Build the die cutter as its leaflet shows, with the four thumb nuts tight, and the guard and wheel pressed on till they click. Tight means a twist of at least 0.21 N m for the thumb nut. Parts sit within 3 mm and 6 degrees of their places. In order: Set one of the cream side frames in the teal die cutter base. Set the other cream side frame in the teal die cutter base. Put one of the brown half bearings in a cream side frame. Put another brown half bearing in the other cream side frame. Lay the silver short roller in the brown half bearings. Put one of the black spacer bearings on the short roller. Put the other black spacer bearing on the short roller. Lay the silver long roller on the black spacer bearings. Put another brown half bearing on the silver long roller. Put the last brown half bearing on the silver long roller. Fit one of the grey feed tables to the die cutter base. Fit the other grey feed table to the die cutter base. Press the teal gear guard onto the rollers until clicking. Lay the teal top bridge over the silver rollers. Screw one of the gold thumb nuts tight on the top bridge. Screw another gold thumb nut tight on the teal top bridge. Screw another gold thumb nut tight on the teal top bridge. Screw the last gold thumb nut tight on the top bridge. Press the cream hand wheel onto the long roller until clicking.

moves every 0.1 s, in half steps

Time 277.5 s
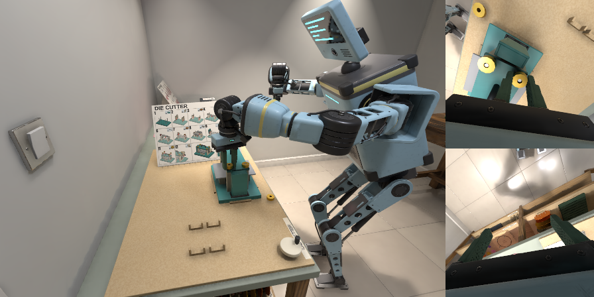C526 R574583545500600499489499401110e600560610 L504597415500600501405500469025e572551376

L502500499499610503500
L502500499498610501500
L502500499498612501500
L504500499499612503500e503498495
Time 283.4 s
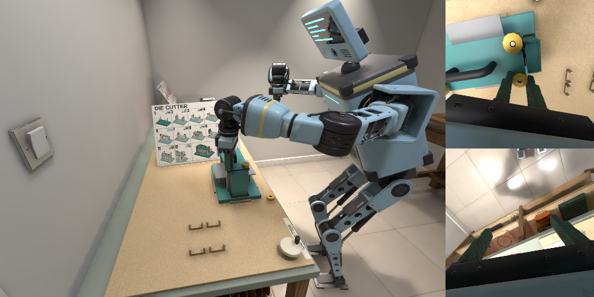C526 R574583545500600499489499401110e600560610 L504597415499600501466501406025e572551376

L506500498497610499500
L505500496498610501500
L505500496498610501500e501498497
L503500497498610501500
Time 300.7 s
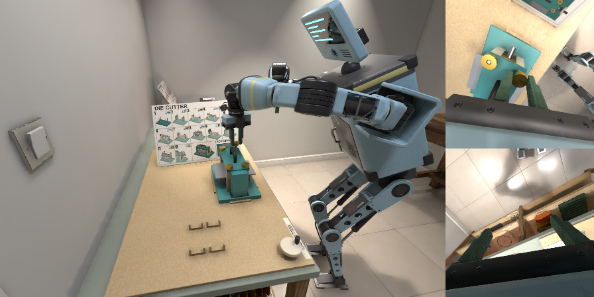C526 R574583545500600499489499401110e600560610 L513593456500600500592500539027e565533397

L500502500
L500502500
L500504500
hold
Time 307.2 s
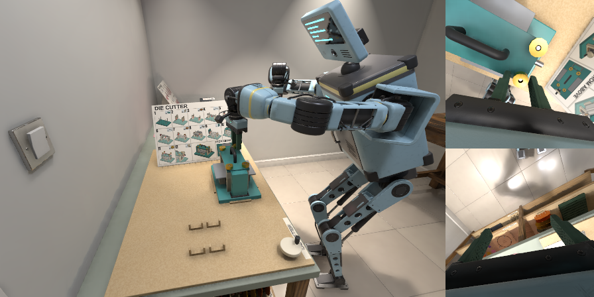C526 R575583545500600499489499401110e599560610 L513597455500600500463500593035e563545395

L500500500498390501500e499490504
L501500502501390502500
L501498502501390502500
L502500499500388500500e502492499
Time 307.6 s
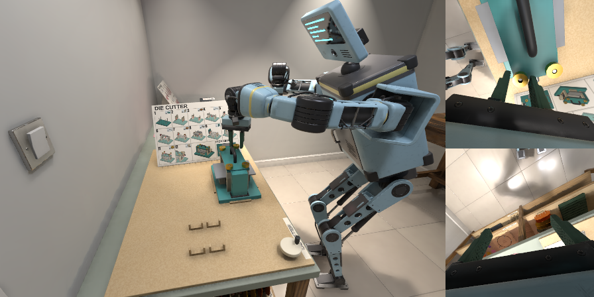C526 R575583545500600499489499401110e599560610 L513596456500600499403500523035e563544396

L500500500500386500500
L500500500500384500500
L500502500500384500500e502494499
L500500500500384500500
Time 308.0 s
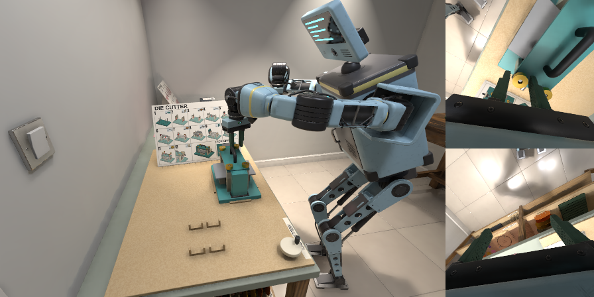C526 R574583545500600499489499401110e600560610 L514597455500600499420500440035e563542396

L501498502500384500500e501492502
L500502500500384500500
L498500501501384502500e502490499
L500498500501382502500
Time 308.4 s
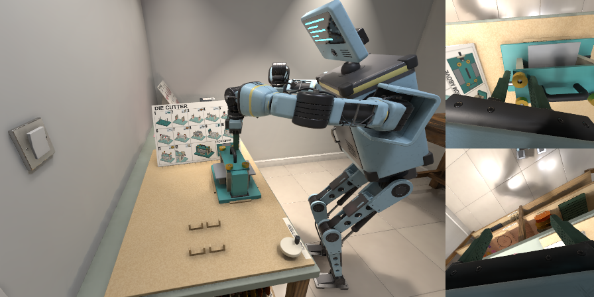C526 R574583545500600499489499401110e600560610 L513597456500600499497499400035e563540396

L500500500500384500500
L500502500500384500500e499490504
L500500500500384500500
L500498500500384500500
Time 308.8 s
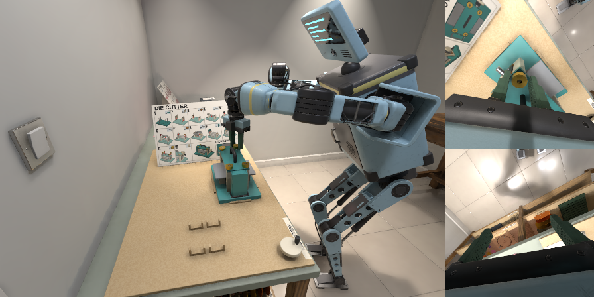C526 R574583545500600499489499401110e600560610 L513597456500600499568499427035e564539396

L500500500500384500500e501490502
L500500500500406500479
L500500500501452502500
hold
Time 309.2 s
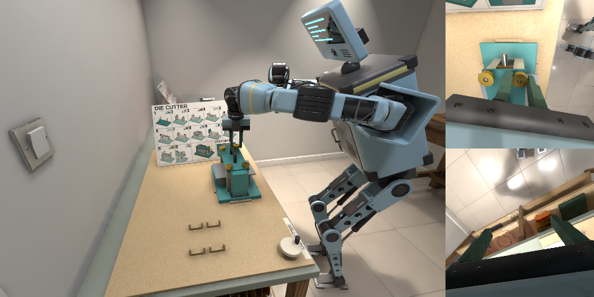C526 R574583545500600499489499401110e600560610 L513596456500600500600500493027e564537397

hold
L502500499499524498500
L502500499499570498500e500502500
L502500499500604500500
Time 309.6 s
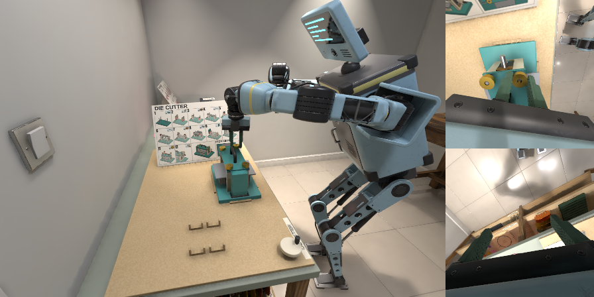C526 R574583545500600499489499401110e600560610 L513596456500600500596500471026e564537397

L502500499500616500500
L502500499499616498500e498508501
L502500499499616498500
L502500499500618500500
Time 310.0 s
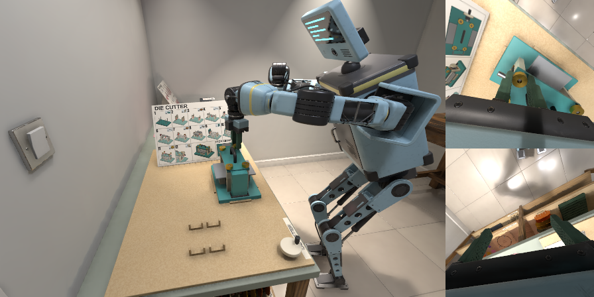C526 R574583545500600499489499401110e600560610 L513596456500600499548500413026e564540396

L499500498500616500500e499506498
L500502500499616498500
L500502500500618500500
L500502500500616500500e498504501
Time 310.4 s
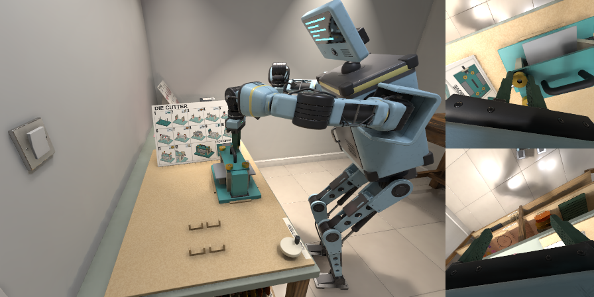C526 R575583545500600499489499401110e600560610 L513596455500600500452499412025e563542396

L500502500499616498500
L500502500499618498500
L501502502499616498500e499504503
L501502502499616498500
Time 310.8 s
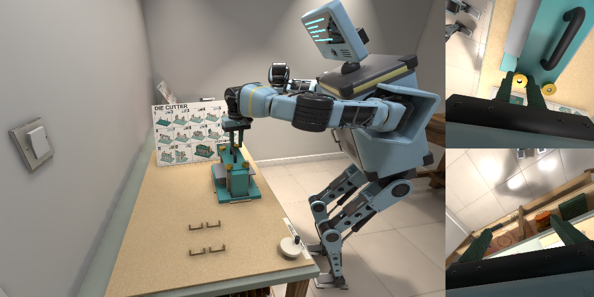C526 R574583545500600499489499401110e600560610 L513597455500600499404500471025e563543396

L501502502499618498500
L503502501499618498500e501506497
L503502501499618498500
L503502501499616498500
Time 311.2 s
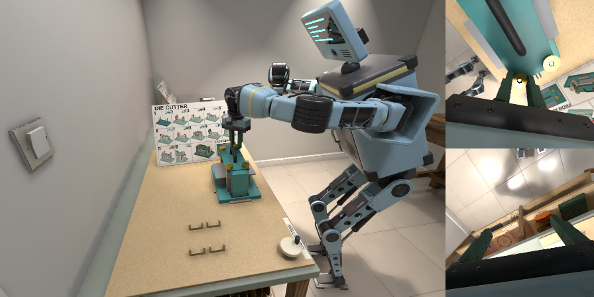C526 R574583545500600499489499401110e600560610 L513597455500600499425500566025e563544396

L503502501499616498500e500504500
L504502501499618498500
L504502501499618498500
L504502499499594498500e500502500
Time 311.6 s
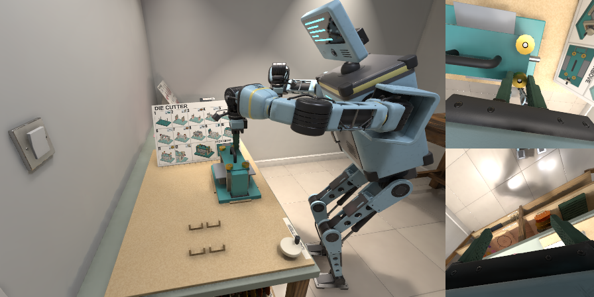C526 R574583545500600499489499401110e600560610 L513597456499600500505500600025e563546395

L504502499499546498500
hold
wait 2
L500500500500500500500
hold
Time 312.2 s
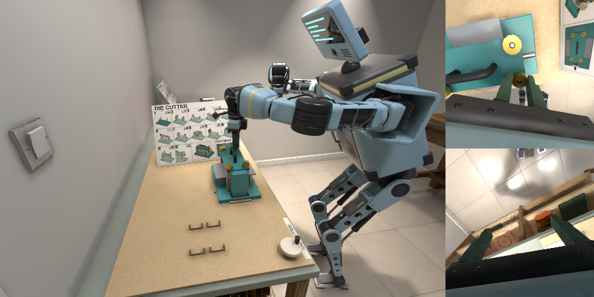C526 R574583545500600499489499401110e600560610 L513597456499600500525500597025e563545395

hold
hold
L502500499499452498514
L504500499499406498510
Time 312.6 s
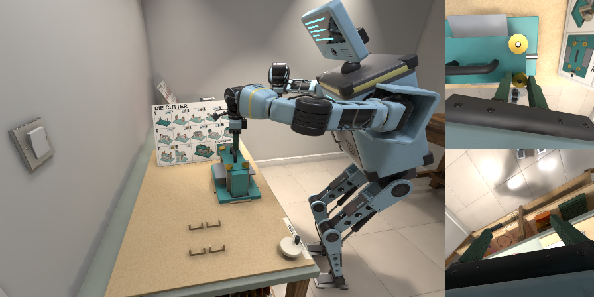C526 R574583545500600499489499401110e600560610 L513597456500600500511500599029e563546396

L504500499498390501500e502490499
L501502497498386501500
L500500500500384500500
L500500500500384500500e499496503
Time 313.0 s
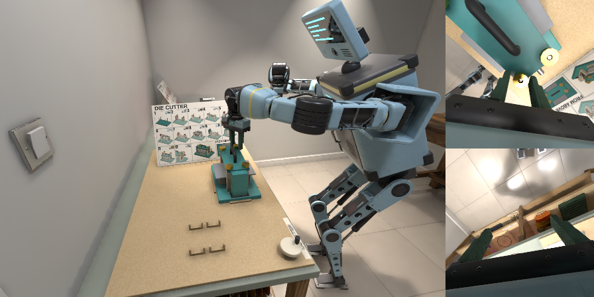C526 R575583545500600499489499401110e600560610 L514597455500600499424501565035e563545396

L498498501501384502500
L500500500501384502500e499492503
L500500500500386500500
L500500500500386500500
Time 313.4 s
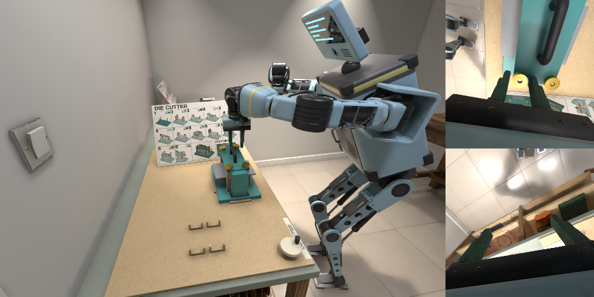C526 R575583545500600499489499401110e600560610 L513597455500600499402500482035e563543396

L500502500500384500500e501490502
L500500500500384500500
L501498502501384502500
L502500499500384500500e502492499
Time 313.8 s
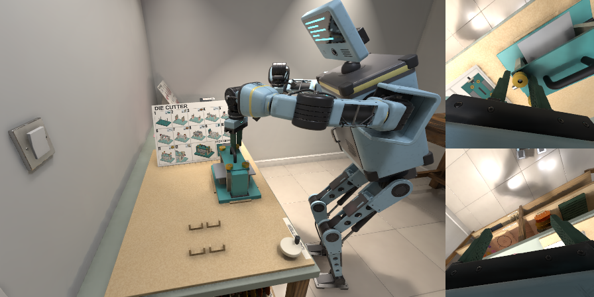C526 R575583545500600499489499401110e600560610 L514597456500600499452499412035e563542396

L499500498500386500500
L498500501500384500500
L501502502500384500500e501492502
L500500500501384502500
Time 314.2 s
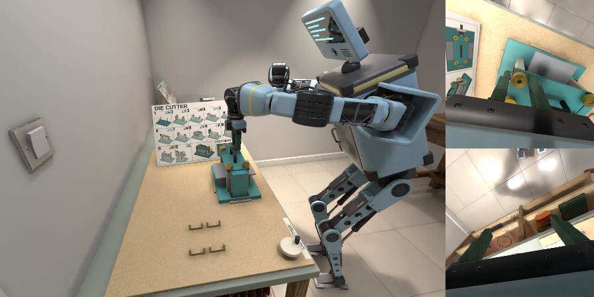C526 R574583545500600499489499401110e600560610 L513597456500600499538499407035e563540396

L500498500501384502500
L500498500500386500500e503488501
L500500500500384500500
L500500500500384500500
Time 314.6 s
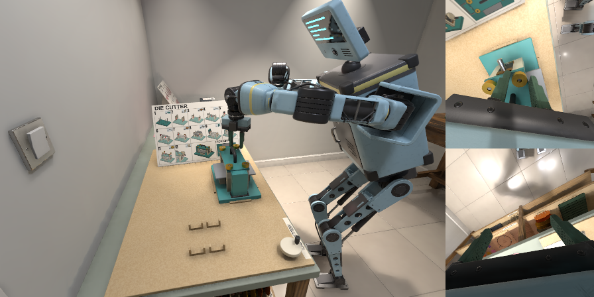C526 R574583545500600499489499401110e600559610 L513597456500600499596500471035e564538397

L500502500500386500500e501490502
L500500500501390502478
L500498500500428500500
L500498500500474500500
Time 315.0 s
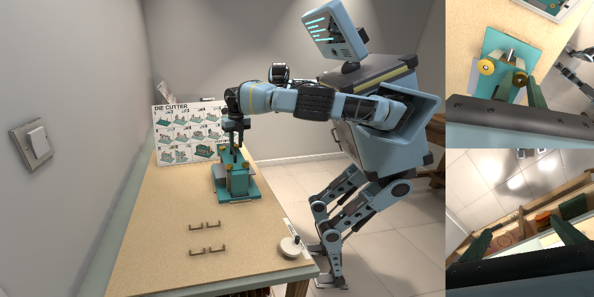C526 R574583545500600499489499401110e600560610 L513597455500600499594500534027e564537397

hold
L502500499500506500500
L502500499500546500500
L502500499500592500500e499504498
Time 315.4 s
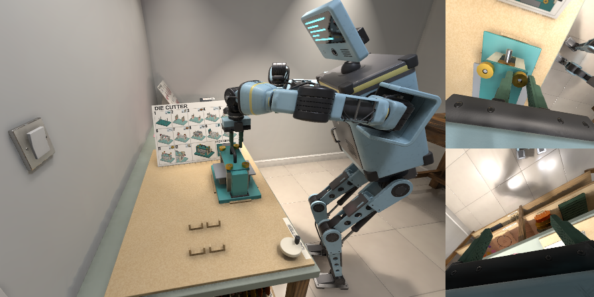C526 R574583545500600499489499401110e600560610 L513597455500600499598500521027e564537397

L502500499500614500500
L502500499500618500500
L502500499499616498500e499510498
L502500499499618498500
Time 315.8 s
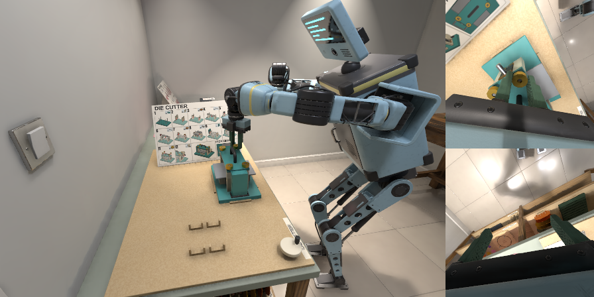C526 R574583545500600499489499401110e600560610 L513597456500600499571500430027e564539396

L502500499500618500500e499504498
L502500499499616498500
L502500499499616498500
L502500499499616498500e500504500
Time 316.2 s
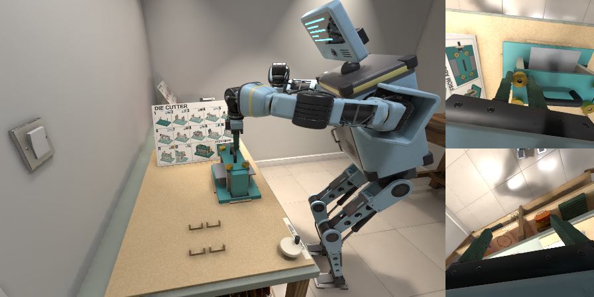C526 R574583545500600499489499401110e600560610 L513597456500600500490500401027e563541396

L502500499499616498500
L502500499499616498500
L502500499500616500500e499506498
L502500499500618500500
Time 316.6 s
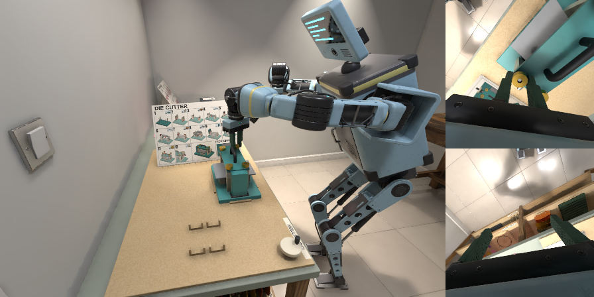C526 R574583545500600499489499401110e600560610 L513597456500600500416500445027e563542396

L502500499499616498500
L502500499499616498500e499502503
L502500499500618500500
L502500499500616500500
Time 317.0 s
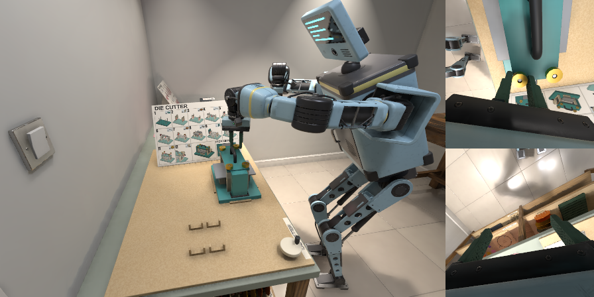C526 R574583545500600499489499401110e600560610 L513597456500600500402500521027e563544396

L502500499499616498500e500504500
L502500499499618498500
L502500499499616498500
L502500499499610498500e499502503
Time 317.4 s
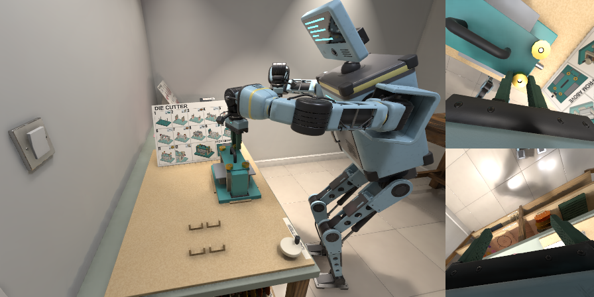C526 R574583545500600499489499401110e600560610 L513597456500600500464500593027e563545396

L502500499500572500500
L502500499500526500500
hold
hold
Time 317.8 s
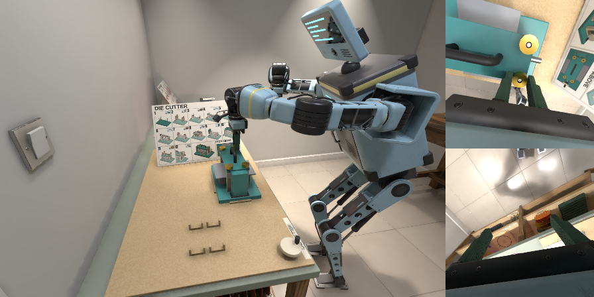C526 R574583545500600499489499401110e600560610 L513597456500600500485500599027e563545395

L502500499500450500514
L502500499500400500508
L500500500500384500500e501490502
L500500500500382500500
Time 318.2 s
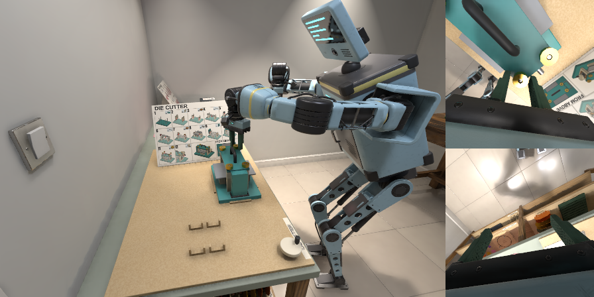C526 R575583544500600499489499401110e600560610 L513597455500600500432500574035e563545395

L500498500500384500500
L500500500500384500500e499496503
L500500500498382501500
L500500500500384500500e502492499
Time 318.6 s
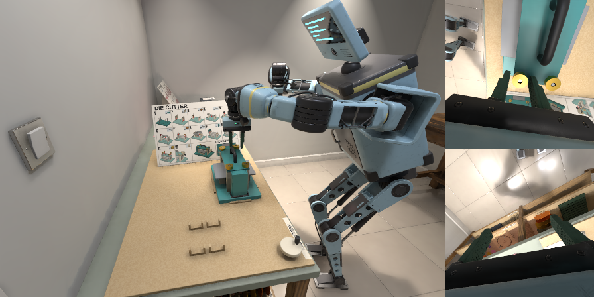C526 R575583545500600499489499401110e600560610 L513597455500600499400500493035e563544396

L500500500500384500500
L500500500500384500500
L500500500500382500500e502492499
L500500500501382502500
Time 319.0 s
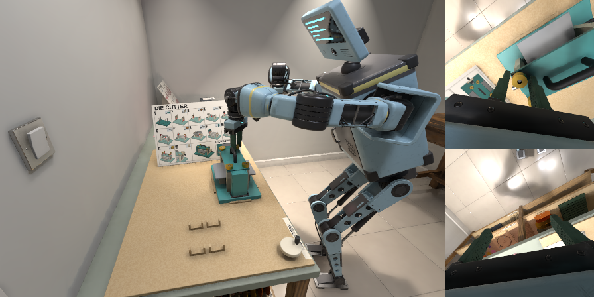C526 R574583545500600499489499401110e600560610 L513597455500600499452499412035e563542396

L500498500501384502500
L500500500500384500500e501492502
L500500500500384500500
L501500502500384500500e501492502
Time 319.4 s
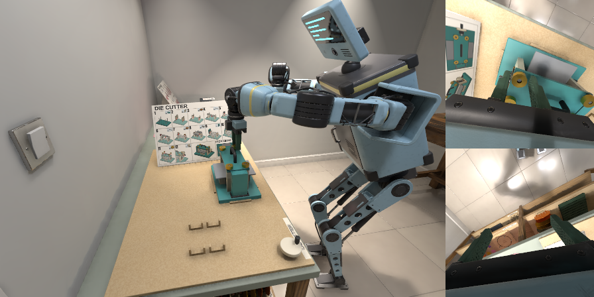C526 R574583545500600499489499401110e600560610 L514597456500600499538499408035e563541396

L500502500500384500500
L500500500500382500500e503486501
L500498500500384500500
L500498500501384502500
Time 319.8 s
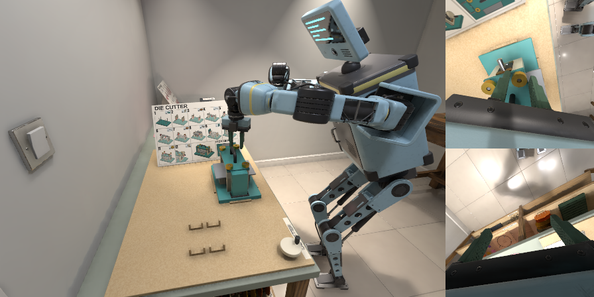C526 R575583545500600499489499401110e600560610 L513597456500600499596500472035e564538397

L500502500501384502500e500494500
L499500498500392500479
L500500500500432500500
hold
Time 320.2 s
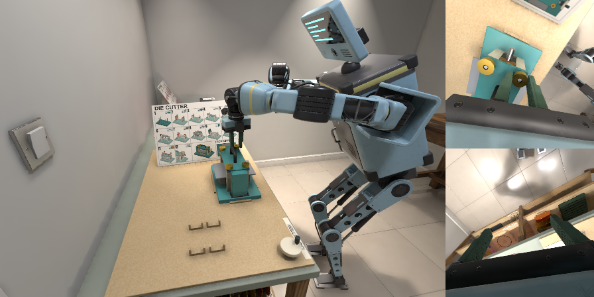C526 R574583545500600499489499401110e600560610 L513597455500600500594500534027e564537396

hold
L501500502500508500500
L503500501500550500500e499496503
L502500499500594500500
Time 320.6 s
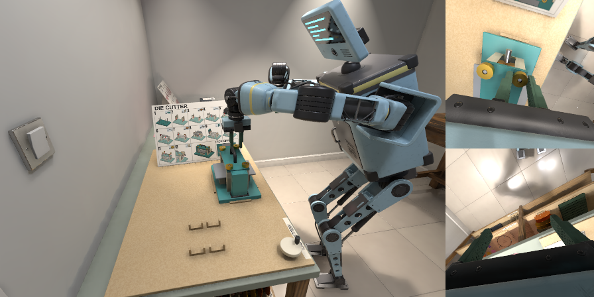C526 R574583545500600499489499401110e600560610 L513597455500600499600500509027e564537397

L502500499500612500500
L503500501499618498500e498510501
L503500501499618498500
L503500501499618498500
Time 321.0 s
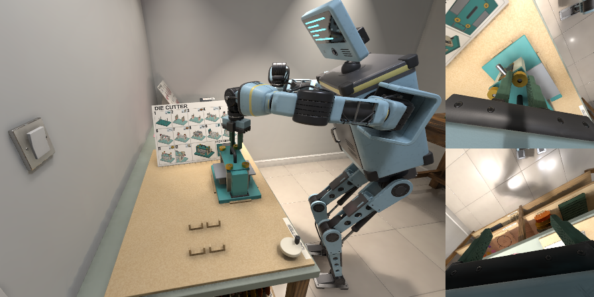C526 R574583545500600499489499401110e600560610 L513597455500600499570500428027e564539396

L502500499499618498500e499508498
L502500499499616498500
L502500499499616498500e498508501
L502500499499616498500
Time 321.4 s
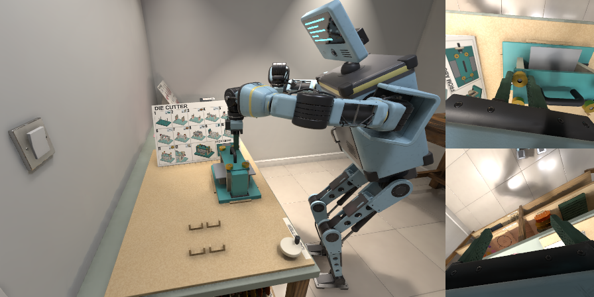C526 R574583545500600499489499401110e600560610 L513597456500600500488500401027e563541396

L502500499499616498500e500504500
L502500499499616498500
L502500499499618498500
L502500499500618500500e498506501
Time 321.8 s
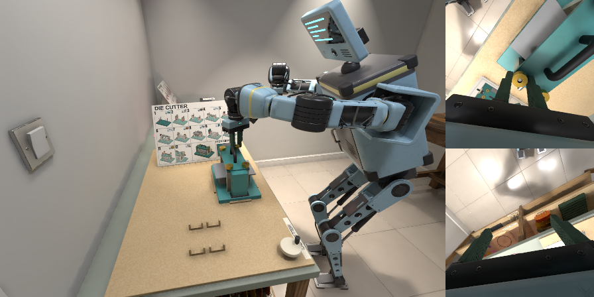C526 R574583545500600499489499401110e600560610 L513597456500600500415500448027e563543396

L502500499500616500500
L501500497499616498500e500502500
L501500497499616498500
L501500497500616500500
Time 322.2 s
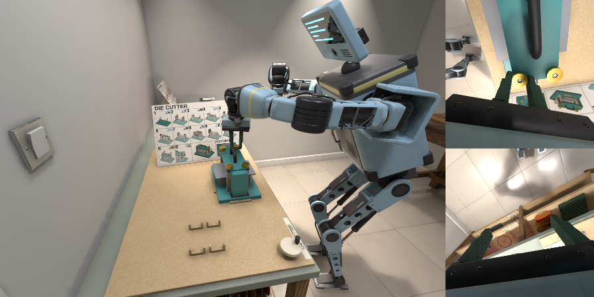C526 R575583545500600499489499401110e600560610 L513597456500600500406500533027e563544396

L501500497500616500500e498504501
L501500497499616498500
L501500497499616498500e500504500
L501500497500618500500
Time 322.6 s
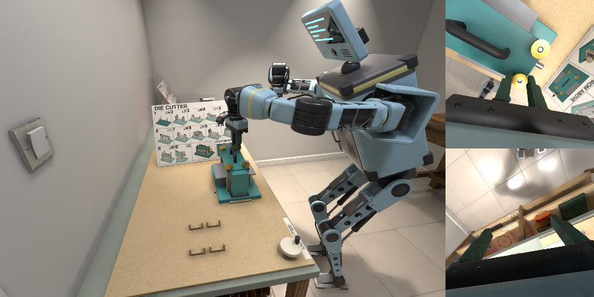C526 R574583545500600499489499401110e600560610 L513597456500600500467500594027e563545396

L499500498500614500500e500500500
L499500498500606500500
L499500498500568500500
hold
